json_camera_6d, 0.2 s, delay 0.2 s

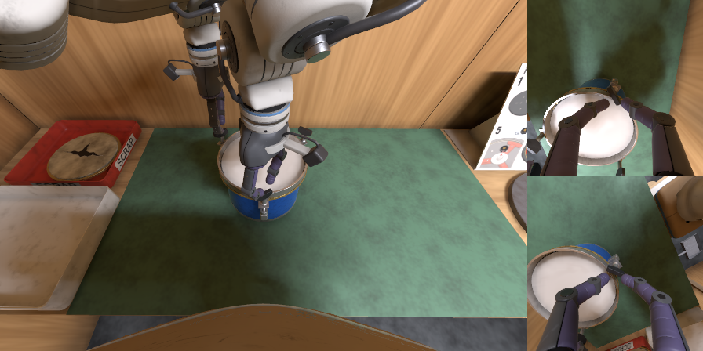R 2 16 381, 1 59 80, -58 66 -48, 16, tips 0 -17 146, 0 16 146. L -103 -124 498, 0 60 80, 1 -80 60, 17, tips 0 17 146, 0 -16 146. Base. Head 0 53. Camera 527, 0 -59 -80
{"right": {"position": [0.002, 0.016, 0.381], "rotation": [0.814, 0.465, -0.349, -0.581, 0.657, -0.481], "gripper": 0.016, "thumb": [0.000, -0.017, 0.146], "index": [0.000, 0.016, 0.146]}, "left": {"position": [-0.103, -0.124, 0.498], "rotation": [-1.000, -0.010, 0.008, 0.013, -0.802, 0.597], "gripper": 0.017, "thumb": [0.000, 0.017, 0.146], "index": [0.000, -0.016, 0.146]}, "base": [0.000, 0.000, 0.000], "head": [0.002, 0.930]}

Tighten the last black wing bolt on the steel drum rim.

{"right": {"position": [0.028, -0.020, 0.409], "rotation": [0.979, 0.166, -0.120, -0.205, 0.789, -0.579], "gripper": 0.016, "thumb": [0.000, -0.016, 0.146], "index": [0.000, 0.016, 0.146]}, "left": {"position": [-0.103, -0.124, 0.498], "rotation": [-0.643, 0.617, -0.454, -0.766, -0.518, 0.381], "gripper": 0.017, "thumb": [0.000, 0.017, 0.146], "index": [0.000, -0.016, 0.146]}, "base": [0.000, 0.000, 0.000], "head": [0.004, 0.930]}
